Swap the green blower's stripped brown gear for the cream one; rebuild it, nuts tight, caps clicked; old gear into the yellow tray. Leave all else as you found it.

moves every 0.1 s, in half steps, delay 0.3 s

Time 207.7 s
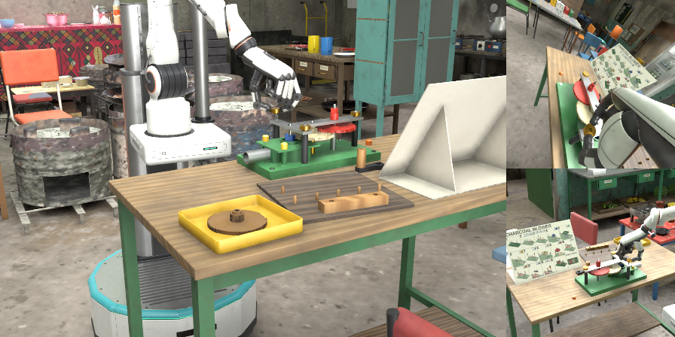C518 R515586649500600500598500478011t525543655i525587656m509564589r486561579l469560572e423484727

R499510501
R499512501
R500494500
R499486499
hold
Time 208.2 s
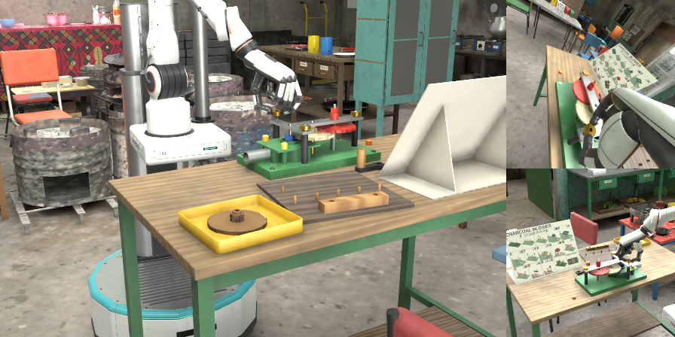C518 R516588648500600500598499478011t525543654i525587656m509564589r486561579l469560572e424483725

Rt501508497i501494498
hold
hold
hold
R501500499
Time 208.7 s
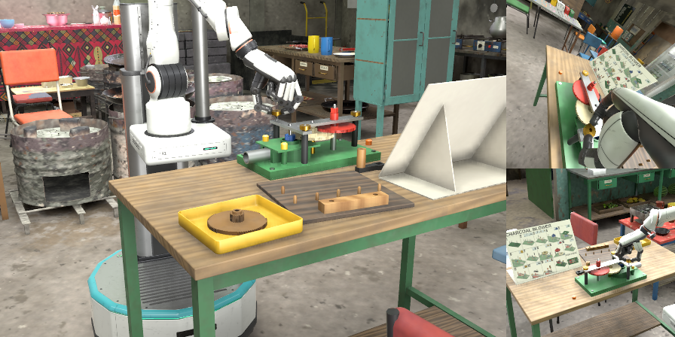C518 R516587648501600500598499478011t525543654i525587656m509564589r486561579l469560572e424484725

hold
R501502499
R501502501
R501500501
R501498501
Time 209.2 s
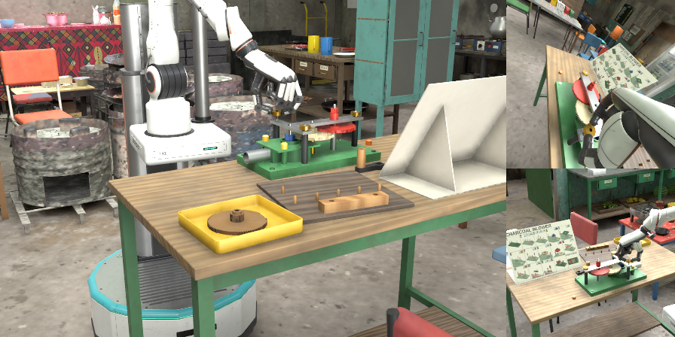C518 R516587647500600500598499478011t525543654i525587657m509564589r486561579l469560572e424483725

R500498503
R500500503
R499500501
R497502500
hold
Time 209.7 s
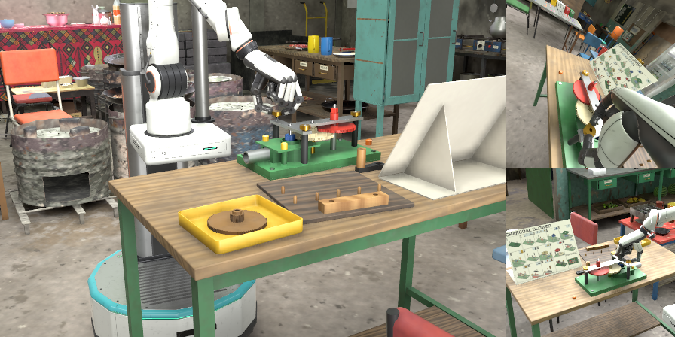C518 R516587648501600500598499478011t525543654i525587657m509564589r486561579l469560572e424484725

R496500499
R497498497
R499500499
R500500497
R500500500
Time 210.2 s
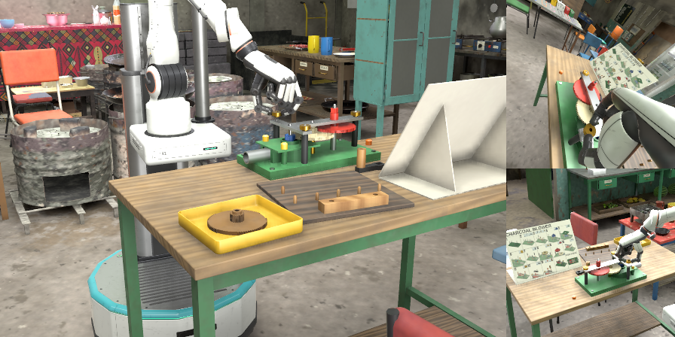C518 R516588648501600500598499478011t525543654i525587657m509564589r486561579l469560572e424484725

R500500500
R500500500
R500500500
hold
hold
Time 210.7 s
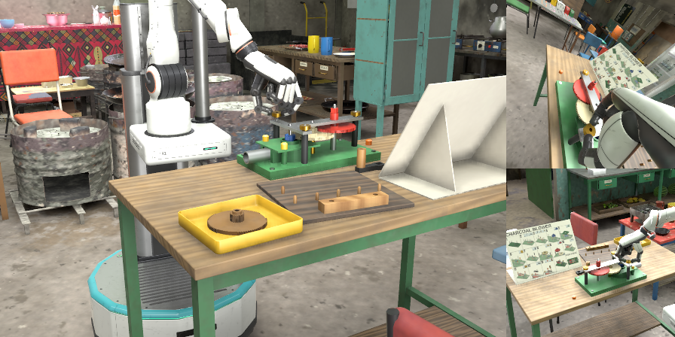C518 R516588648501600500598499478011t525543654i525587657m509564589r486561579l469560572e424483725

R500502500
R500508500
R499510501501500501500
R499510501
R500506500
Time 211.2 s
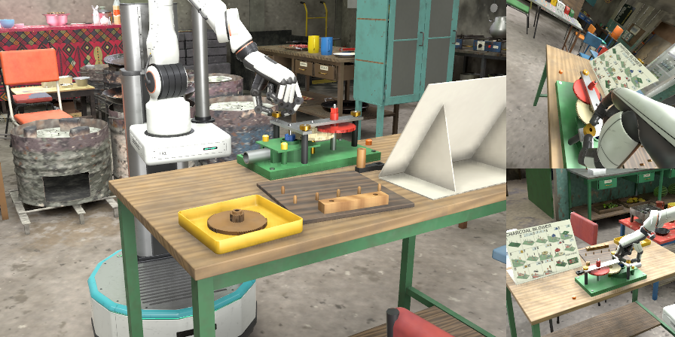C518 R516588648501600500598499478011t525543654i525587657m509564589r486561579l469560572e424483725

R500506500499500501500
R500498500500500500500
hold
hold
hold
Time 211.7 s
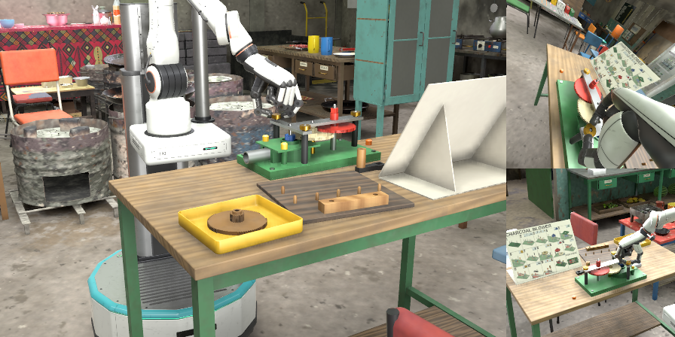C518 R516590648500600500598500478011t526543654i525586656m509564589r486561579l469560572e425483724

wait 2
R500500500499500501500t500505498i501496498
R500498500t500501500i500499500
Rt500499500i500501500
R500496500t500499500i500502500
Rt500498500i500502500
R499494499t500498500i500503500
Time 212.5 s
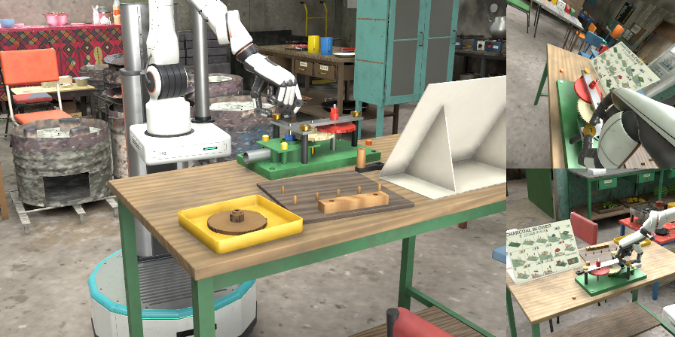C518 R516590648500600500598500478012t525542654i525587657m509564589r486561579l469560572e425483724

R495496490t499493502i499508500m500499505r500498503l501498503
R492500479t499494500m500498510r500499505l501497504
R489502471t499498500m500497511r500496506l501497508
R487502469m500500509r500498508l500499505
R492500482m500500506r500500506l500499503
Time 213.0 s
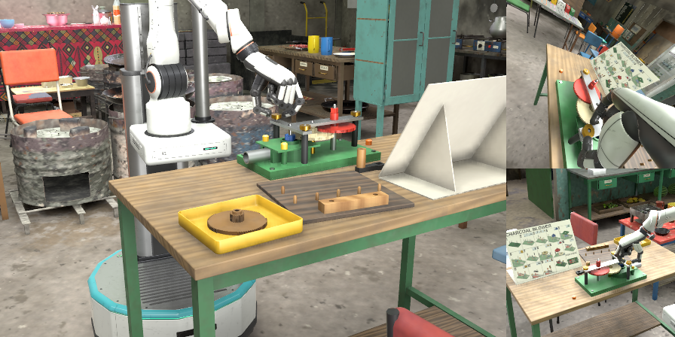C518 R516589647500600500598500478019t525538655i525592657m509564590r486561580l469559573e425483724

Rm500501504r500501505l500500502
Rr500500503l501500502
Rr500500503l501500502
R500498500m500500501r500499502l501500503
R518498501
